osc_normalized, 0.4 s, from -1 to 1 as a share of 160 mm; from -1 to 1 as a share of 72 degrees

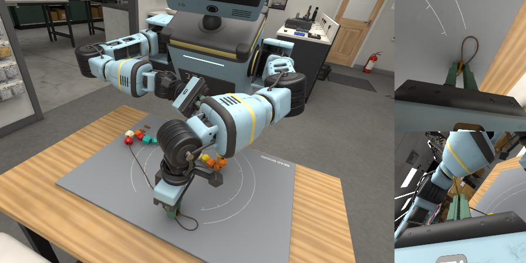R 454 168 201, 28 96 1, 74 -21 -64, 4. L 664 165 15, -1 1 -100, 100 3 -1, 16. Base. Camera 961 307 475, -78 -29 -56, -42 90 11

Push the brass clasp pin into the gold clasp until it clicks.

[0.000, 0.000, 0.000, 0.000, 0.000, 0.000, 0.99, 0.000, 0.006, 0.012, 0.000, 0.000, 0.000, 1.00, 0.000, 0.000, 0.000]
